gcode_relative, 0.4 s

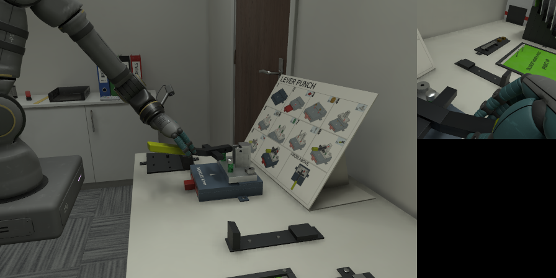R 460 56 119, 56 10 -82, 17 -98 0, 15, tips 12 25 104, 18 51 106, 3 53 105. Base. Camera 365 -678 385, 18 93 -31, 98 -20 -1

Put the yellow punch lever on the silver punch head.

G91 G1 X3.2 Y-0.4 Z-0.4 A-0.1 B0.4 C-0.3 S0.1
